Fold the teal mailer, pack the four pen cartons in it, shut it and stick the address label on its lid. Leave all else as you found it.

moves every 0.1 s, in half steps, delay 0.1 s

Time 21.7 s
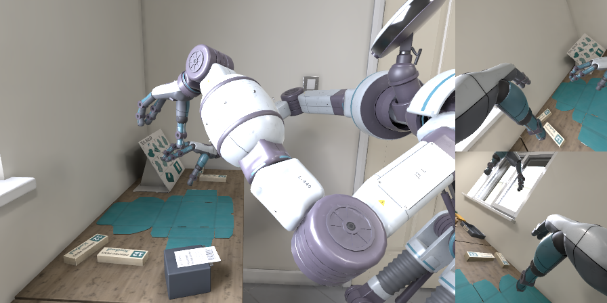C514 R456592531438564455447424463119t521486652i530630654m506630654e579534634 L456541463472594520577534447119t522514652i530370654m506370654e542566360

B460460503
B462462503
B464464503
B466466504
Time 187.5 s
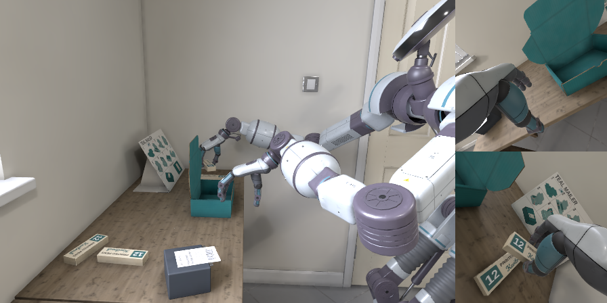C514 R473619649483597517409492458042t521525653i530586655m506588655e614595651 L510611511483599501598517494101t521503654i530382655m506382655e582575399

R556478391497462497500
R553478388499462499500
R549480387499460499500
R543480384497458497500
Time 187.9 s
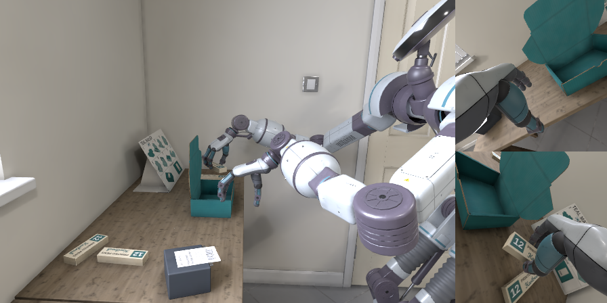C514 R483615630480597513421492439042t521525653i530586655m506588655e619596652 L510611511483599501598517494101t521503654i530382655m506382655e582575399

R536482383497458497500
R528482380499458499500
R519488378499458499500
R508490375499458499500
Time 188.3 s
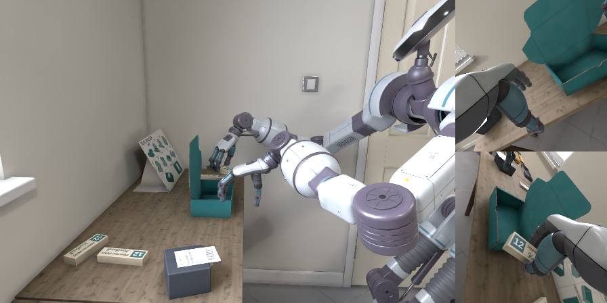C514 R491611607478597507441492419042t521525653i530586655m506588655e617597650 L510611511483599501598517494101t521503654i530382655m506382655e582575399

R499494376497460497500
R488500376499460499500
R479506379499462499500
R470512383499464499500
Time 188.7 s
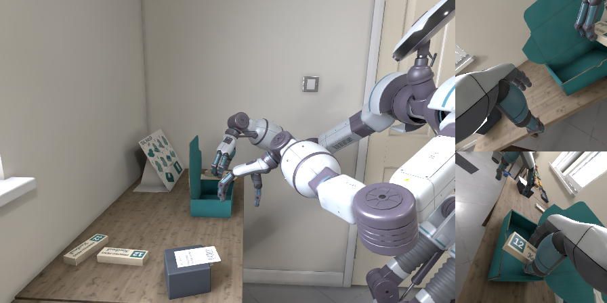C514 R491610582478597500466492406042t521525653i530586655m506588655e606598641 L510611511483599501598517494101t521503654i530382655m506382655e582575399

R467518392499466499500
R471522417500472500500
R479522444499478501500
R489514473499488501500
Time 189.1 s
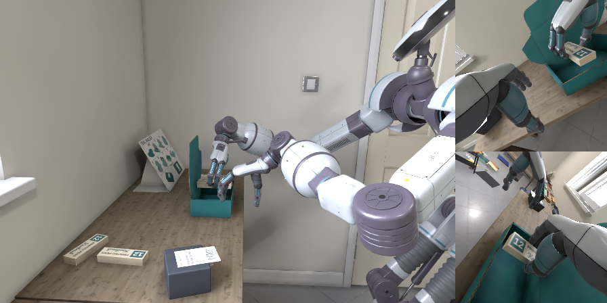C514 R485614560479598495489492401042t521525653i530586655m506588655e593599627 L510611511483599501598517494101t521503654i530382655m506382655e582575399

hold
R500500500500500500500
hold
R500500500
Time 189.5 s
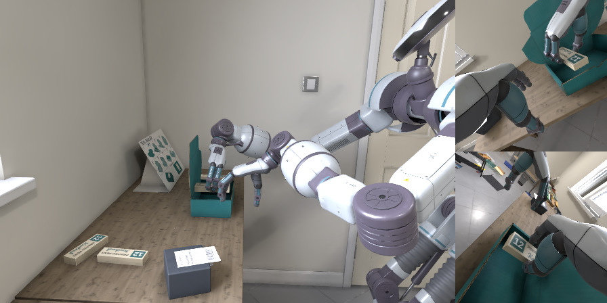C514 R484616557479598493494492401042t521525653i530586655m506588655e590599624 L510611511483599501598517494101t521503654i530382655m506382655e582575399

R501502501500500497500
R504506501500500489500
R504510501499500483500
R503510500499500480500t502508499m500497499
